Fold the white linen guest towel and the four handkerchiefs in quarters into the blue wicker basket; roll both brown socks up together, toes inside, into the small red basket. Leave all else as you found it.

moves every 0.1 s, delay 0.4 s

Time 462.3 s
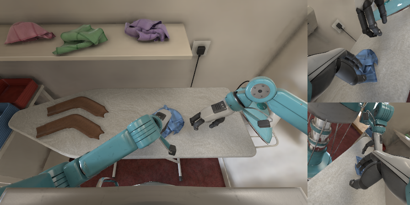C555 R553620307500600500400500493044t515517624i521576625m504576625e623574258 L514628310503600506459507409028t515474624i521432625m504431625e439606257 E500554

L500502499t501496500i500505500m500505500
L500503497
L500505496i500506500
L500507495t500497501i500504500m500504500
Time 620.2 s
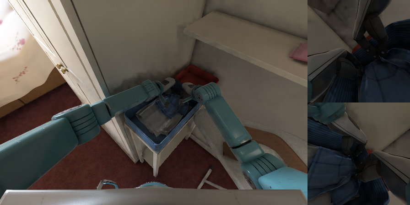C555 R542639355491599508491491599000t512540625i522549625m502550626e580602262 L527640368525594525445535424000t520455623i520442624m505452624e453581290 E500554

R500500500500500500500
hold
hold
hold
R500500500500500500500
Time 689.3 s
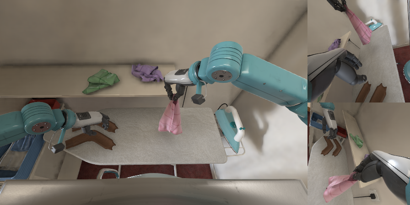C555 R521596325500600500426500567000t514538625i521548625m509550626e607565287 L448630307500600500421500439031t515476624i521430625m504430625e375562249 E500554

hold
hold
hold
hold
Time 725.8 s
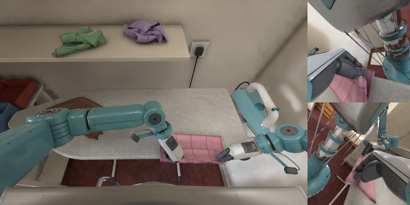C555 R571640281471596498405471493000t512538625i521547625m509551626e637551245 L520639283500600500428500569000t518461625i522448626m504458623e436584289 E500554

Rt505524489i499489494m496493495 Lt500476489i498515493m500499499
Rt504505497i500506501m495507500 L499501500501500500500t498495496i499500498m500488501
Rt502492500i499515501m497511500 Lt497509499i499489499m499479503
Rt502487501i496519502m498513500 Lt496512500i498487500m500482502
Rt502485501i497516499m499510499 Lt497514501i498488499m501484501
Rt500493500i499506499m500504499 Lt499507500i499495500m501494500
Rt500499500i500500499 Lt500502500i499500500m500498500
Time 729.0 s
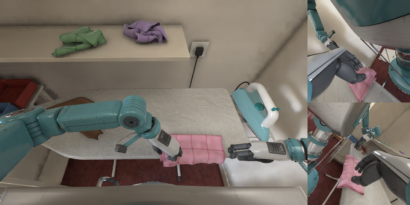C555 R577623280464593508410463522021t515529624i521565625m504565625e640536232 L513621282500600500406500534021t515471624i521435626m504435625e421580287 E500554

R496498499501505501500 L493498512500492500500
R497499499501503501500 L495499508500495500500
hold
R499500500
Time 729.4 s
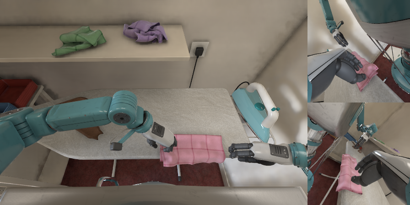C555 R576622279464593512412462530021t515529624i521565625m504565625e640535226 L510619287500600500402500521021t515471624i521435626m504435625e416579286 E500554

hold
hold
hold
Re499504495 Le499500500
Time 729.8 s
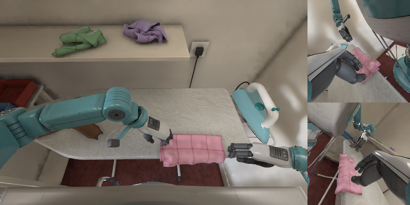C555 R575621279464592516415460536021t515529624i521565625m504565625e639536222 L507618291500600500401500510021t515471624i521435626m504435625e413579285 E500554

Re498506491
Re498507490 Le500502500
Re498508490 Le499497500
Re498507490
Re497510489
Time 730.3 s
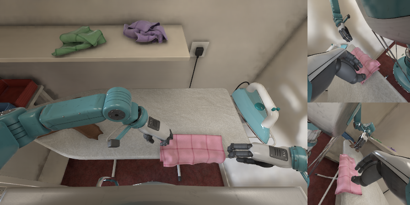C555 R575621278464592516415460535021t515529624i521565625m504565625e639537221 L507618291500600500401500511021t515471624i521435626m504435625e413579285 E500554

Re497510489
hold
hold
hold
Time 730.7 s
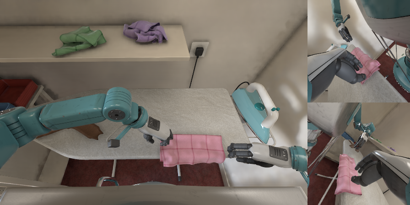C555 R575621279464592516415460535021t515529624i521565625m504565625e638540218 L507618291500600500401500511021t515471624i521435626m504435625e413578285 E500554

hold
R496500505498500497500t500495500i500505500m500505500 L500500502t500505500i500495500m500495500
R492500510497500494500t500489500i500511500m500511500 L500500504500499500500t500506500i500494500m500494500
R487500515496500491500t500484500i500516500m500516500 L501500508500498500500
R482499517495500489500t500482500i500518500m500517500 L502500509500498500500
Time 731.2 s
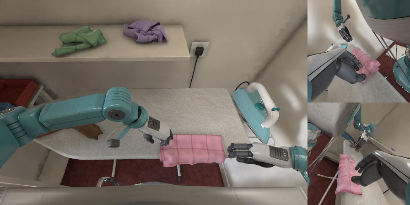C555 R575621278464592516415460536021t515529624i521565625m504565625e638543215 L507618291500600500401500511021t515471624i521435626m504435625e413578285 E500554

R480499516495500489500t500481500i500518500m500518500 L503500509
R481499514496501489500t500481500i500518500m500518500 L503501508500499500500
R482499512496501489500 L503501507500498500500
R481499510495501489500 L504500507500497500500
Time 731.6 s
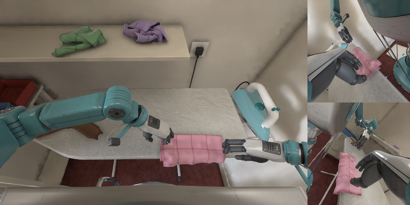C555 R572621282471595512412469537040t515520625i521575625m504575625e639540223 L507618293500600500400500509031t515476624i521430626m504430625e414578285 E500554

R481500508496502489500 L505500509
R483501503500505498500 L506501510500497500500
R485502496505507508500 L507501509500497499500
R489502491507507511500 L508501507500497500500
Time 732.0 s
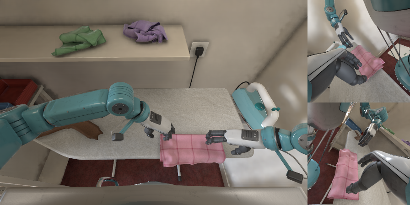C555 R564621288488599505409487538084t515497625i521597625m504596625e639540238 L509618296500600500400500507033t515477624i521429626m504429625e415578287 E500554

R491502490506506510500 L508502505500497500500
R492503491505504510500 L507502506
R492503491505504509500 L506502505500498500500
R494503491505504507500 L506501503
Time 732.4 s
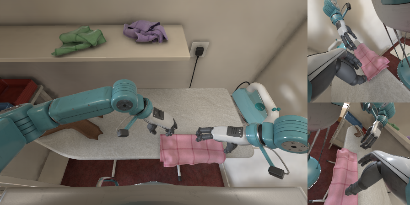C555 R556621289491599505411490544088t515495625i521598625m504598625e638542246 L511618300500600500400500503033t515477624i521429626m504429625e418578287 E500554

R495503492504503506500 L506501502501498500500
R496504493503503506500 L506502503
R495504493503503507500 L506502503500499500500
R494504493505504508500 L508502502500498500500
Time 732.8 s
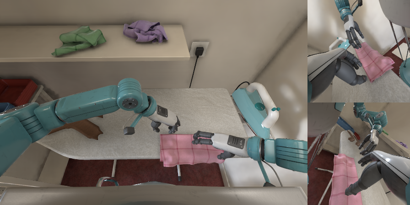C555 R552622285478596515417473549088t515495625i521598625m504598625e639544241 L514619303500600499400500499033t515477624i521429626m504429625e421579288 E500554

R494504493506505508500e498513490 L509502502500498500500
R494505493506506509500e498514491 L511503501500498500500
R494507492507508510500 L515505501
R494509494509510510500 L519506501
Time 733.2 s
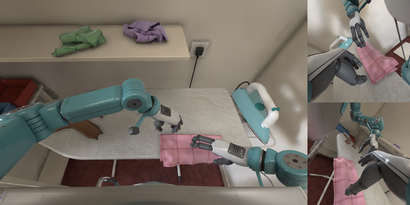C555 R550623282470593521422463551088t515495625i521598625m504598625e639547238 L517620304500600500400500497033t515477624i521429626m504429625e424579289 E500554

R494512494510511510500 L523507501
R494514494510511510500 L525508500
R495516494510511510500 L526510500
R495518495510511509500 L525512500
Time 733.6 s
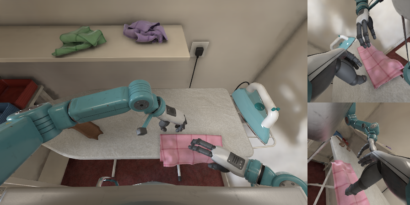C555 R547625280461587531431450553088t515495625i521598625m504598625e637554235 L521621305500600500400500494033t515477624i521429626m504429625e429580290 E500554

R493521497510512509500 L523514499
R491522499510512508500 L520515500
R491524500510511507500 L516517500
R491524501508509505500 L512518500
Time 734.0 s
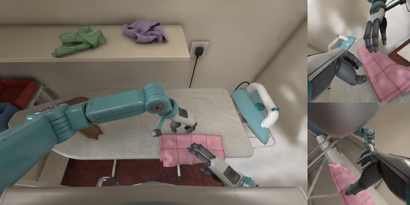C555 R544630279455574550449433554088t515495625i521598625m504598625e633567232 L531625305500600500400500494033t515477624i521429626m504429625e439582290 E500554

R492520501506507503500 L508516500
R495514501504506502500 L505511500
R497508501502503501500 L502506500
L501502500
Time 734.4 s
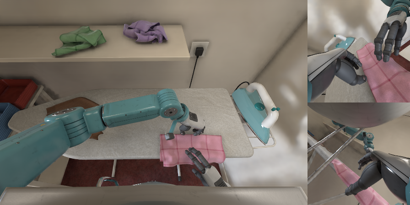C555 R541640278457557570470418549088t515495625i521598625m504598625e622584228 L542632305500600500400500494033t515477624i521429626m504429625e448584289 E500554

hold
hold
R499500502 L500502500
R497501505 L500504499
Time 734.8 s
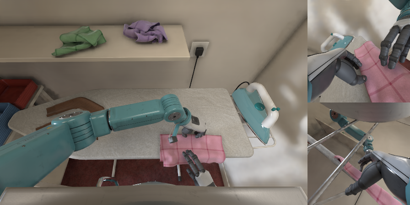C555 R538646279461550577478413545088t515495625i521598625m504598625e613592226 L544637305500600500400500494033t515477624i521429626m504429625e451585287 E500554

R496501506 L500504499
R497501506 L500504500
R497500506501500500500 L500505500500501499500
R496500505 L500504500
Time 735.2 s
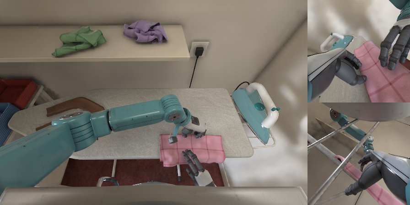C555 R538646279461550577477414545088t515495625i521598625m504598625e613593226 L544638305500600500400500494033t515477624i521429626m504429625e451585287 E500554

R498500503 L500503500
hold
hold
Lt500502500
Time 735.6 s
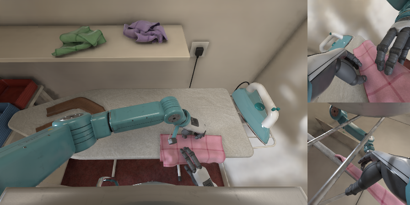C555 R536646282461550577478413544088t515495625i521598625m504598625e612594227 L544640305501600500400501495033t515477624i521429626m504429625e451586286 E500554

hold
R499500502
R499500506
R499499510
R500498509 Li500499499
R500497507
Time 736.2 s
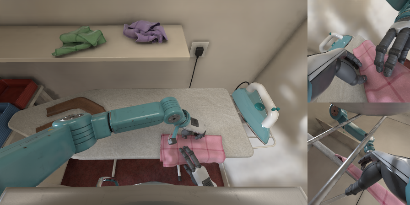C555 R536647283461550577477413544088t515495625i521598625m504598625e612594228 L544640305501600500400501495032t515477624i521429626m504429625e451586286 E500554

R500496504
R500494501
R500493499 Lt499502501i500498501
R500492499 Lt500497500i500500501m500501500
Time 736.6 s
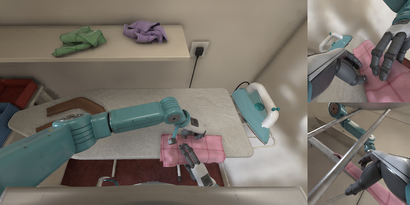C555 R536646286461550577477413544088t515495625i521598625m504598625e612594229 L544640305501600500400501495033t515477624i521429626m504429625e451586286 E500554

R500492498 Lt500492499i500503500m500503500
R500492496 Lt500491498i500505499m500504499
R500492497 Lt500495499i500504499
R500492498 Lt500499500i500501500m500502500
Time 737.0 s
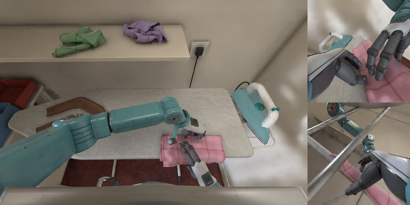C555 R536644287461550577477413544088t515495625i521598625m504598625e613593229 L544640305501600500400501495034t515477624i521429625m504429625e451586286 E500554

R500492499 L500500500t500502500
R500492499 Lt500502501
R500492499 Li500499500
R500492499
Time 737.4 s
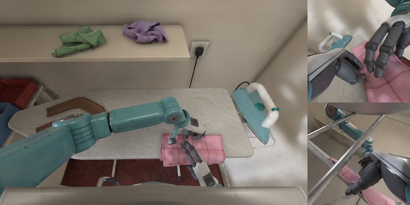C555 R536640286461550577477413544088t515495625i521598625m504598625e615591228 L544640305501600500400501495023t515470623i521432625m504432625e451586286 E500554

R500492499
R500493500
R500496500
hold
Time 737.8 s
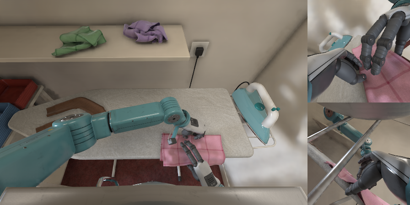C555 R536637285461550577477413544088t515495625i521598625m504598625e616590228 L544640305501600500400501495025t515472624i521432625m504433625e451586286 E500554

Lt500501500
hold
hold
hold
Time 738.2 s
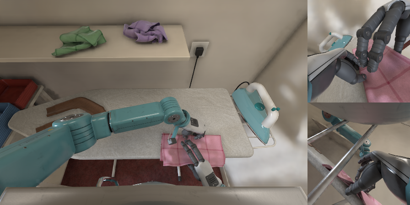C555 R536634285461550577477413544088t515495625i521598625m504598625e618588228 L544640305501600500400501495025t515472624i521431625m504433625e451586286 E500554

hold
Rt500503500i500496500m500496500
R500501499t500504500i500495500m500495500
R501502499t500504500i500495500m500495500
R501502499t500504500i500495500m500495500
R501502499t500504500i500495500m500495500
R501502499i500495500m500495500
R500502498t500503500i500495500m500495500
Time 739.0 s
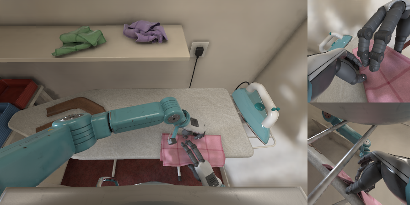C555 R536634285461550577477413544081t515498625i521594625m504594625e618588227 L544640305501600500400501495026t515473624i521431625m504433625e451586286 E500554

R500502498t500503500i500495500m500495500
R501502499t500503500i500495500m500495500
R501502499t500503500i500495500m500495500
R501502499t500503500i500495500m500495500
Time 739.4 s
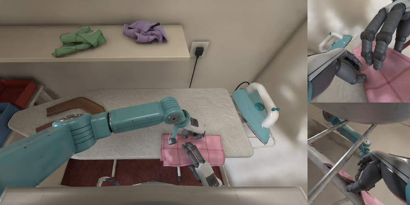C555 R536635284461550577477413544071t516502625i521588625m504589625e618589227 L544640305501600500400501495026t515473624i521431625m504433625e451586286 E500554

R501502499t500504500i500495500m500495500
R501502499i500495500m500495500
R501502499t499504500i500495500m500495500
R501502499t499504500i500495500m500495500
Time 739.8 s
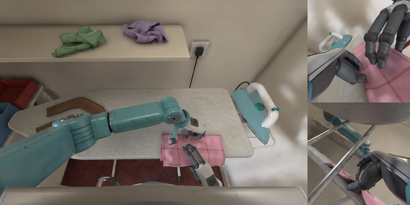C555 R536636283461550577477413544063t516505625i521583625m505583625e617589227 L544640305501600500400501495026t515473624i521431625m504433625e451586286 E500554

R501502499t500504500i500495500m500495500
R501502499t500504500i500495500m500495500
R501502499t500504500i500495500m500495500
R501502498t500505500i500495500m499495500
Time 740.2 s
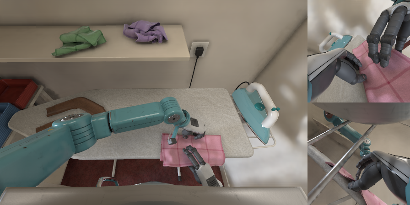C555 R537637283461550577477413544052t515510625i521576625m505577625e617589227 L544640305501600500400501495026t515473624i521431625m504433625e451586286 E500554

R500502498t500505500i500495500m499495500
R500502499t500506500i500495500m500495500
R501502499t500506500i500495500m500495500
R501502499t500506500i500495500m500495500
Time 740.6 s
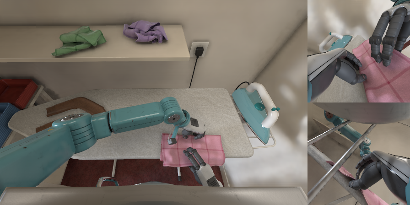C555 R537638283461550577477413544041t515514625i521570625m505571625e617589227 L544640305501600500400501495026t515473624i521431625m504433625e451586286 E500554

R501502499t500506500i500495500m500495500
R501502499t500506500i500495500m500495500
R501502499t500506500i500495500m500495500
R501502499t500507500i500495500m500495500
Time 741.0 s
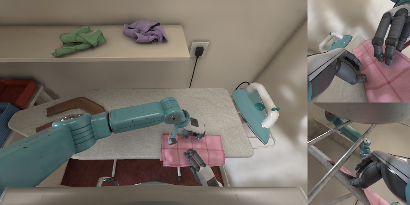C555 R538638282461550577477413544029t515521625i521564625m504564625e617589227 L544640305501600500400501495026t515473624i521431625m504433625e451586286 E500554

R501502499t500507500i500495500m500495500
R500502498t500507500i500494500m500495500
R500502498t500507500i500494500m500495500
Rt500507499i500494499m500495500
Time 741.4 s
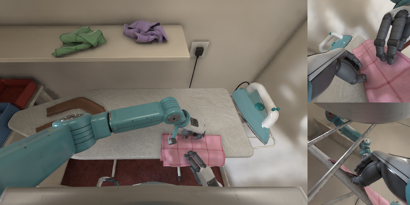C555 R538639282461550577477413544016t515527625i521558626m504558625e617589227 L544640305501600500400501495026t515473624i521431625m504433625e451586286 E500554

Rt500507500i500494499m500495500
Rt500507500m500495500
Rt500506499
Rt501515495i499490496m501494497
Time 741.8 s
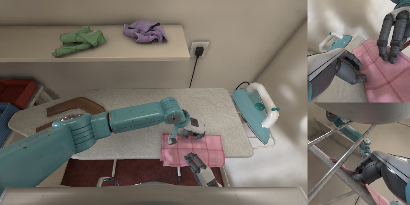C555 R538640281461550577477413544002t515535625i521552626m504553625e616590226 L544640305501600500400501495026t515473624i521431625m504433625e451586286 E500554

Rt503527489i497482492m501490495
Rt504536482i496476488m501487492
Rt504535483m501488493
Ri495478489
Rm501488493
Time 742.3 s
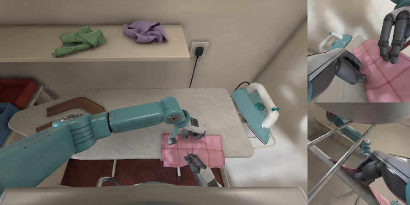C555 R538640281461550577477413544000t515537626i522551626m504549626e616590226 L544640305501600500400501495026t515473624i521431625m504433625e451586286 E500554

Rt505535483
Rm502488493 L500502500
L500504500
L500505500
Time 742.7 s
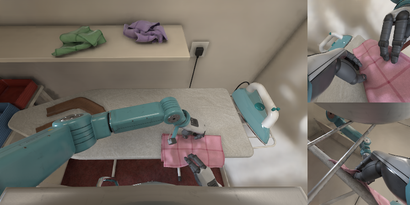C555 R538640281461550577477413544000t514538625i522549625m504549626e616590226 L544640305501600500400501495026t515473624i521431625m504433625e451586286 E500554

Li500499501
hold
hold
hold
hold
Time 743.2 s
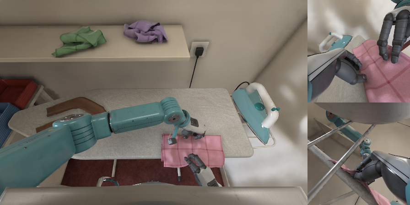C555 R538640281461550577477413544000t514538625i522549625m502548626e616590227 L544640305501600500400501495026t515474624i521432625m504433625e451587286 E500554

L499504500t500492498i500504499m500502499
Lt501482495i500511497m500506498
Lt503472490i499517494m500509497
Lt503475490i499516494m500509497
Lt502484493i499511496m500507498
L499502500i500510497
L500503500t502486494i500511496m501506498
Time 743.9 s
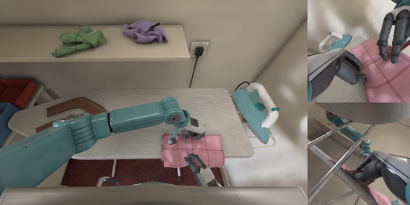C555 R538640281461550577477413544000t514538625i522549625m502548626e616590226 L544641305501600500400501495018t516468623i521435625m504435624e451587286 E500554

L500504500t502485494i500512496m501507498
Lt502484493i499513496
Lm500507498
Lt502483492i499514495m500508497
Lt502482492
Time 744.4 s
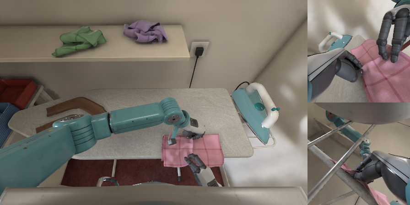C555 R538640281461550577477413544000t514538625i522549625m502548626e616590226 L544641305501600500400501495000t517456620i521442623m504441623e451587286 E500554

Li500514494
L499504500
Lt502481491m501508497
L499504500i499515494
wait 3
Lt502480491
R500499501 L499503500
R500497501499500500500 L499500500
R501495501 L500497500500499501500i500516494m500508497
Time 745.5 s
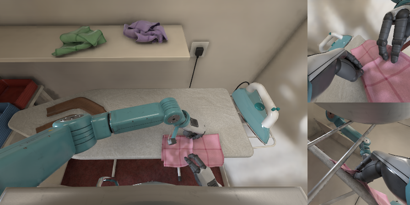C555 R538640281461550577477413544000t514538625i522549625m502548626e616590226 L544641305501600500400501495000t516456621i520443624m505443624e451587286 E500554

R501492500498500499500 L500492500500499502500i500517493
R500488500498499498500 L500486500t502480490m500508497
R500486501497498498500 L500483501500499500500t502479490i499517493
R501484502496498498500 L499483502500497500500
R501483503495497498500 L499482502500497500500
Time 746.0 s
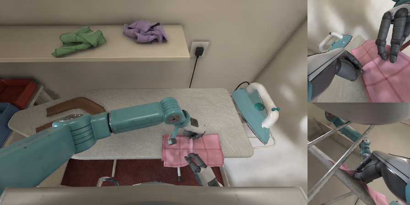C555 R538639281461551577477414545000t514538625i522549625m502548626e617589226 L544640304500600500400500494000t517456621i520442624m505444624e451587286 E500554

R501483504495496497500 L498482503500497500500t502478489i500518492m500508496
R501482505496496497500 L497483505500496501500
R501482505496496498500 L498484506500496500500
R500484505496497498500 L498485506500497500500i503518493
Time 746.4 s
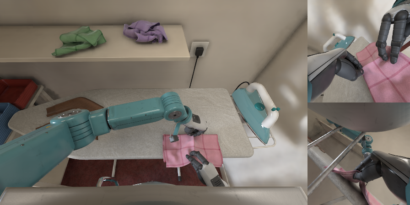C555 R538632281461556573473417550000t514538625i522549625m502548626e622584227 L544633305499600500400499492000t516456621i519442624m504445624e450585288 E500554

R500486505496498498500 L498488505500498500500
R500489504497498499500 L498491504500498500500
R501493503499498499500 L499494503i498519492
hold
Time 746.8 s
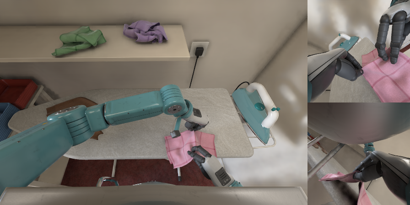C555 R539626283459562567467422553000t514538625i522549625m502548626e627577229 L543626307499600500401499487000t515456621i517442624m504446624e449583290 E500554

R500500500500500500500 Lt504482491
R500500500
hold
R500500500
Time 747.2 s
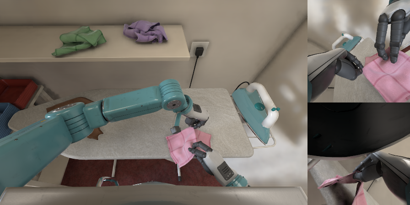C555 R539621285459566563464425555000t514538625i522549625m502548626e630572230 L542622309499600500401499484000t514452620i522444624m504450622e449581291 E500554

R500497500 L500497499m501505498
R500490500e499492492 L500490499e502495495
R500501500e500500500 L500501500t500509505i505501501m500497503e500500500
Lt500507505i505503501m500500503
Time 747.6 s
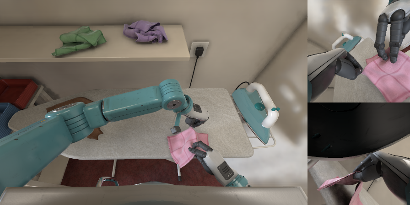C555 R539621285459566563464425555000t514538625i522549625m502548626e630572230 L542622309499600500401499484000t515450619i517444624m504449622e449581291 E500554

Li504504500
Li501506499m500500501
Lt501489496i499511496m500504498
Lt502477490i498517493m500508496
